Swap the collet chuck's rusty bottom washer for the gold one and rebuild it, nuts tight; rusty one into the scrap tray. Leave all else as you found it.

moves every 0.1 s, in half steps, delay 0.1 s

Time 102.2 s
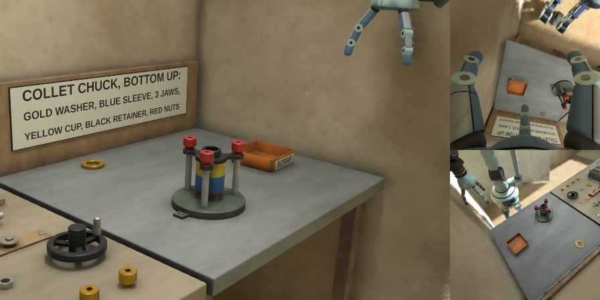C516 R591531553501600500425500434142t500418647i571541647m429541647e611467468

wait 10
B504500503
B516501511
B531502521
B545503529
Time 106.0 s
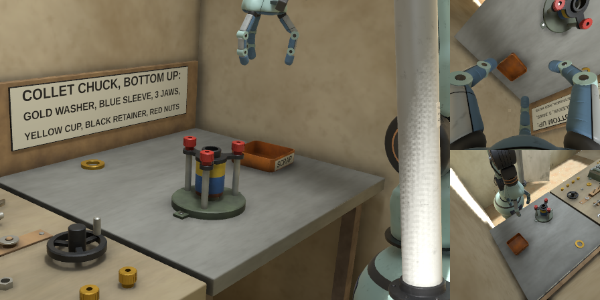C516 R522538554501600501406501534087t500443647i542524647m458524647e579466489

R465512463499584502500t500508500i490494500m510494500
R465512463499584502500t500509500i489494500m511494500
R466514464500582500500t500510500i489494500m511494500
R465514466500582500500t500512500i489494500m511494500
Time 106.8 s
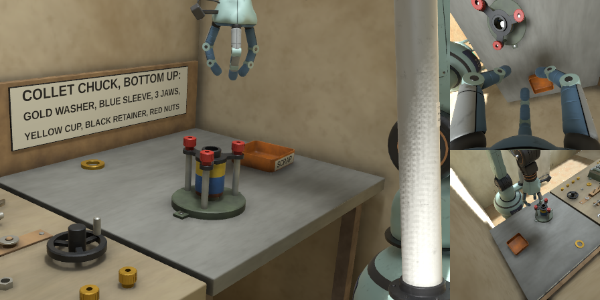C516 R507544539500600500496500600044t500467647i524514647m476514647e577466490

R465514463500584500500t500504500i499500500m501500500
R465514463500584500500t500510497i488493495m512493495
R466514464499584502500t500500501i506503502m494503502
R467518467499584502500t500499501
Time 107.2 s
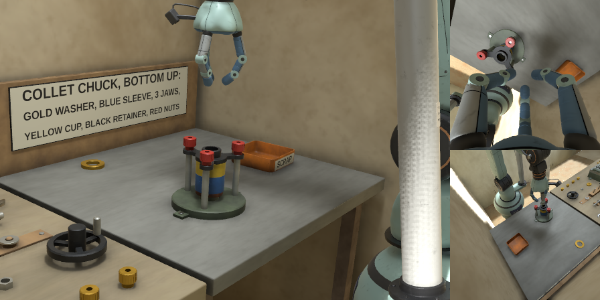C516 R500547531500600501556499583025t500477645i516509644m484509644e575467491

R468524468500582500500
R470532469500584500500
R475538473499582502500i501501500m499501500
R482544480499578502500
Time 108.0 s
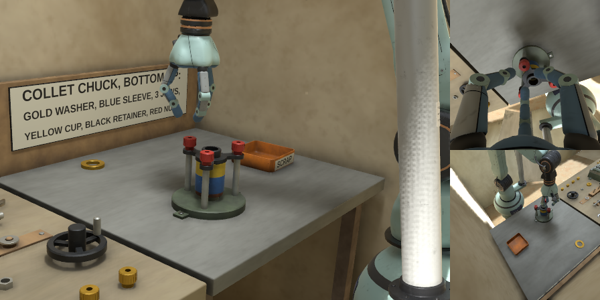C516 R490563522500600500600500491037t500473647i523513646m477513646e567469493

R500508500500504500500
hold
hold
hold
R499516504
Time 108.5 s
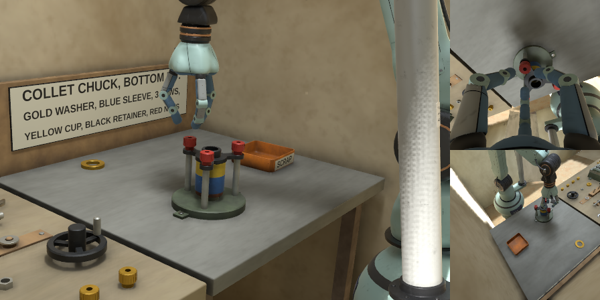C516 R490565522500600500599500487037t500473647i523513646m477513646e566469493

R498532506
R497538505
R499538502
R500530500
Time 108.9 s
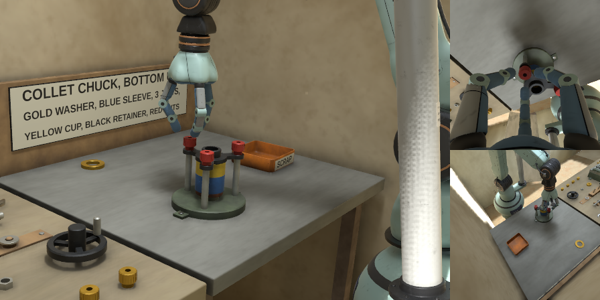C516 R490571522500600500599500487037t500473647i523513646m477513646e563470495

R500520500
hold
hold
R500500500
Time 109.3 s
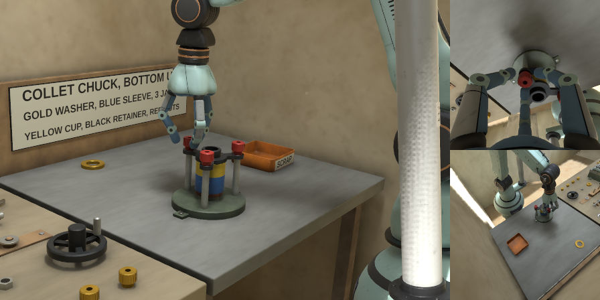C516 R490576523500600500599500487037t500473647i523513646m477513646e561471495

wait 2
Rt500505500i496498500m504498500
hold
Rt500505500i496498500m504498500
Rt500505500i496498500m504498500
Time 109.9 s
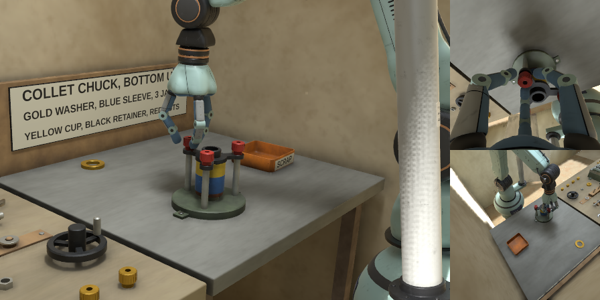C516 R490576523500600500599500487030t500478647i520511646m480511646e561471495

Rt500505500i496498500m504498500
Rt500505500i496498500m504498500
Rt500505500i496497500m500500499
Rt500501499i499499499m502499499
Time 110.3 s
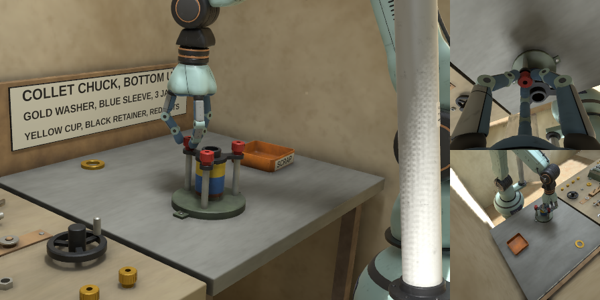C516 R490576523500600500599500487022t500482647i516509647m482511647e561471495

Rt500507496i491495495m510494495
Rt500512494i485492492m517490492
Rt500513494i485492492m517490491
Rm516491492
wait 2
R501500498500476500500
R501500498500432500500
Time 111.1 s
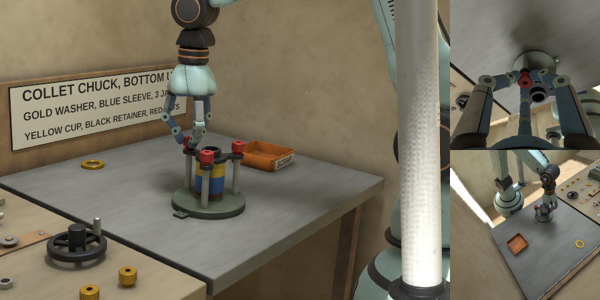C516 R490576523500600500599500489020t500483646i515508646m483509646e561471495

R500498500500400500500
R500500500500390500500t500513493i484492491m518490490
R503500499500390500500t500515493i482491490m520489489
R502498501500390500500t500517492i480489488m522488487
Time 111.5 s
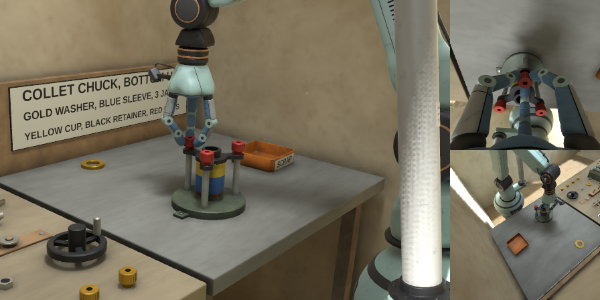C516 R489576522500600500581500559019t500483646i515508646m483509646e561471495

R502498501500390500500i480490488
R502500501499388502500t500517491
R502500501499390502500
R502498501502390501500
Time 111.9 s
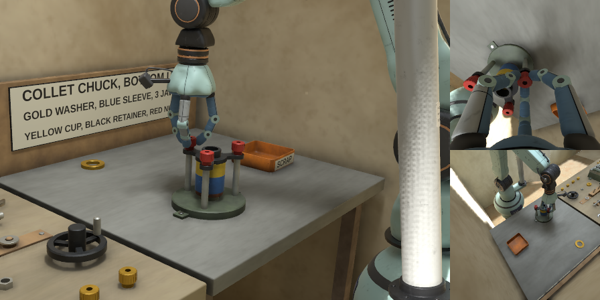C516 R489576522500600499501501600019t500483646i515508646m483509646e561471495

R501498503502390501500
R501498503500390500500
R501498503500388500500
R501500503502390501500
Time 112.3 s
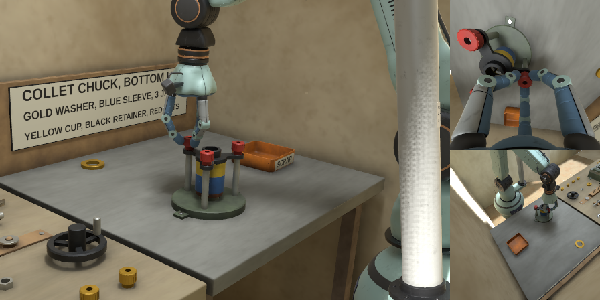C516 R490576522500600500427500568019t500483646i515508646m483509646e561471495

R499498504502388501500
R499498504500390500500
R498500503500390500500
R498498503500388500500
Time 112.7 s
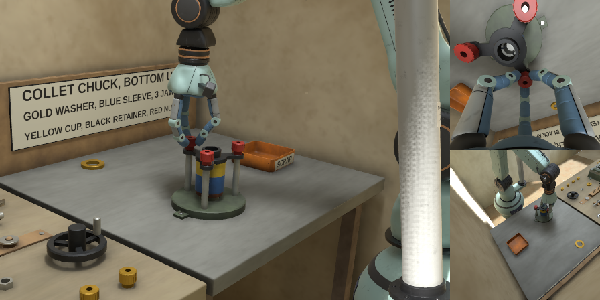C516 R490576522500600500400500502019t500483646i515508646m484509646e561471495

R498498503499388502500
R498500503499390502500
R496498502502390501500
R496498502502390501500
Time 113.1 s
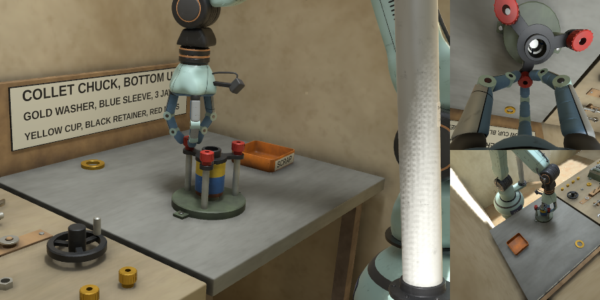C516 R490576522500600500432500427019t500484646i515508646m484509646e561471495

R497498501502390501500
R497498501500390500500i479492488
R497498501500390500500
R497498501499388502500
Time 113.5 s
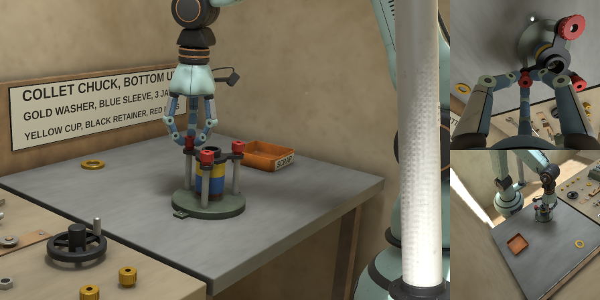C516 R490575523501600500519500402019t500484646i515509646m484509646e561471495

R498498499499390502500
R498498499502390501500
R498498499502414501500
R499498497500458500500
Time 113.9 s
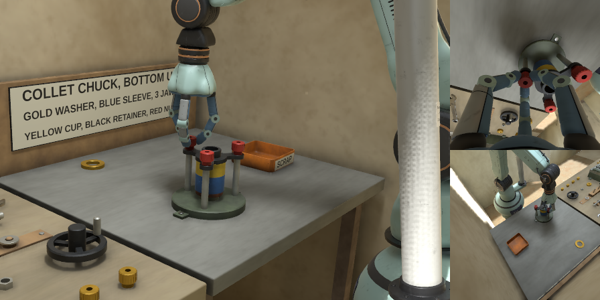C516 R490575523500600500578500437019t500484646i515509646m483509646e561471495

hold
R500498500500500500500
hold
hold
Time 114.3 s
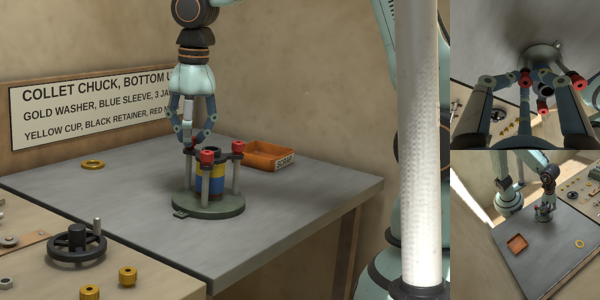C516 R490575523500600500584500446019t500484646i515509646m483509646e561471495

R499498497500504500500t500508497i489495495m512494495
R499498497500514500500t500499500i499500500m501500500
R501500498500550500500t500498500i501501500m498501500
R500500500500588500500t500496500i503502500m496502500
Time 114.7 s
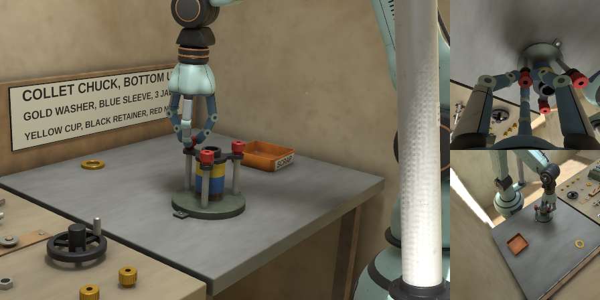C516 R490575522500600500578500438021t500482647i516509647m483510647e561471495

R500500500500606500500
R500500500500610500500m498501500
R500500500498610499500
R500500500498610499500t500499500
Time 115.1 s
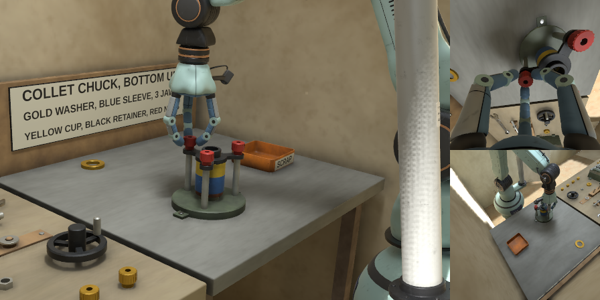C516 R490575522500600500511500401028t500479646i519510646m480511647e561471495

R500500500500610500500t500498500i501501500
R500500500500610500500
R500500500500610500500i501501500
R500500500500610500500
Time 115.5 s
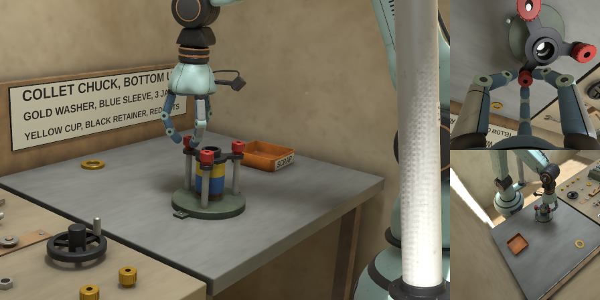C516 R490575522500600500434500425030t500477646i519511646m480511647e561471495

R500500500498610499500
R500500500498610499500
R500500500500610500500
R500500500500610500500
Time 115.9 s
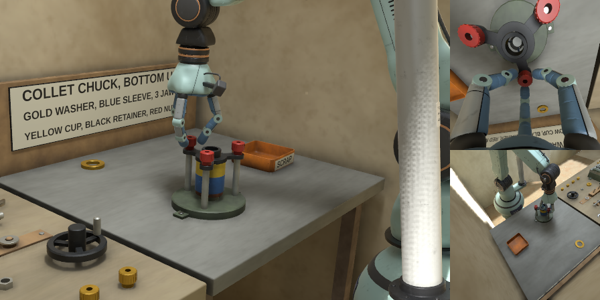C516 R490575522500600500400500498030t500477646i520512646m480511647e561471495

R500500500500610500500
R500500500500608500500
R500500500500610500500
R500500500498610499500
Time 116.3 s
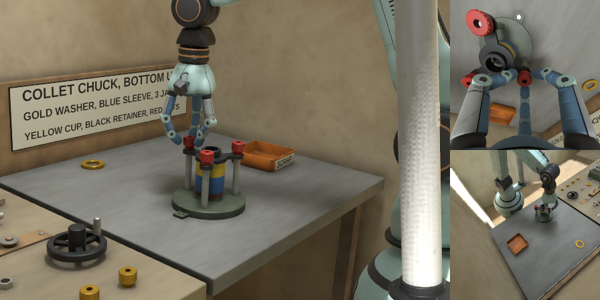C516 R490575522500600500431500572030t500477646i520512646m480511647e561471495

R500500500498610499500
R500500500500608500500
R500500500500610500500
R500500500500610500500
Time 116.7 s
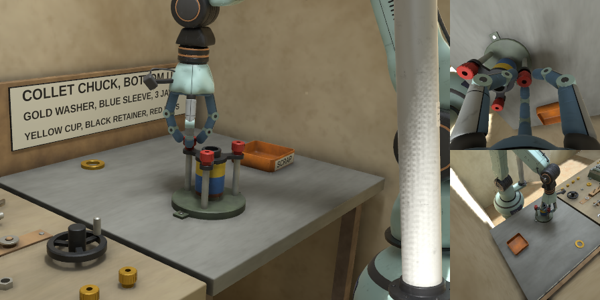C516 R490575522500600500507500600030t500477646i520512646m480511647e561471495

R500500500500610500500
R500500500500612500500
R500500500500608500500
R500500500500608500500
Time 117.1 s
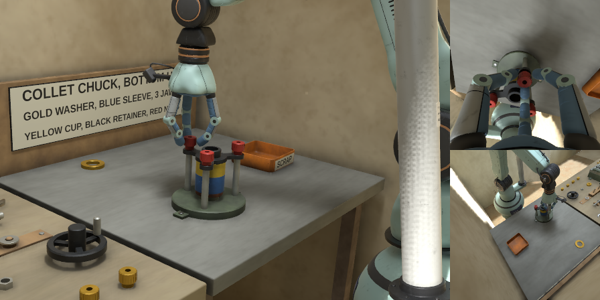C516 R490575522500600500584500554030t500477646i520512646m480511647e561471495

R500500500500610500500
R500500500498604499500
R500500500498564499500
R500500500501522498500
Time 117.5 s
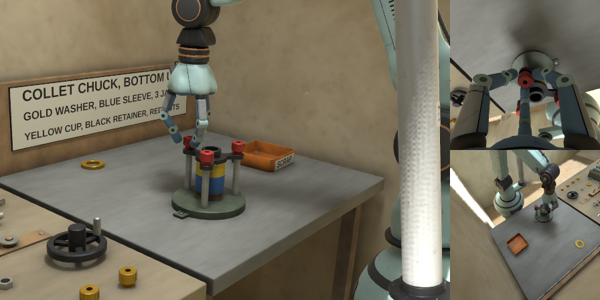C516 R490575522500600499600500491030t500477646i520512646m480511647e561471495

hold
R500500500500500500500
Rt500505500i496498500m504498500
R500500500500498500500
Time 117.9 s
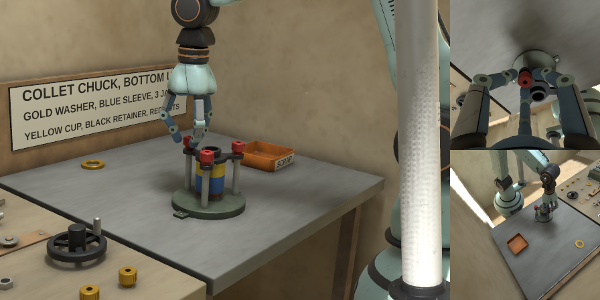C516 R490575522500600500599500487030t500477646i520512646m480511647e561471495

R500500500500494500500t500505500i496497500m505498500
R500500500500482500500t500505500i496497500m501500500
R500500500500468500500t500501499i499499499m502499499
R500500500500438500500t500505498i494497497m507496497
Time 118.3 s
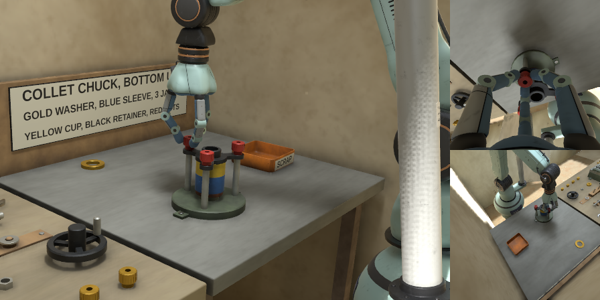C516 R490575522500600500600500497022t500482647i516509647m482510647e561471495

R501502498500408500500t500508496i490494495m513493494
R500500500500394500500i491494495
R500500500500394500500t500509496i490493495m512494494
R500500500499392502500t500510495i489493494m513494493
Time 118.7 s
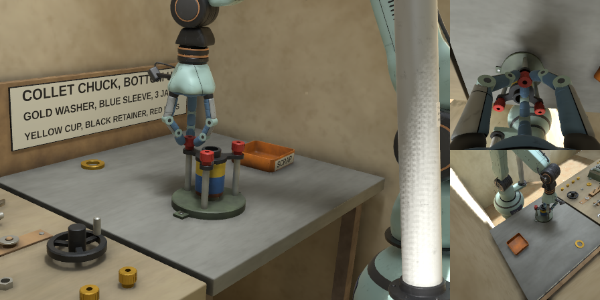C516 R490575522501600500580500560020t500483646i515509646m483509647e561471495

R500500500499392502500m514494493
R502500501502392501500t500510495
R502498501502392501500
R500498500500390500500
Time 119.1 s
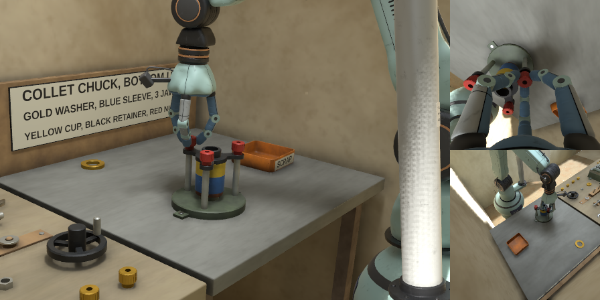C516 R490575522500600500501500600019t500483646i515509646m484508646e562471495

R501500503500392500500
R501500503500392500500
R499498502500392500500
R499498502500392500500
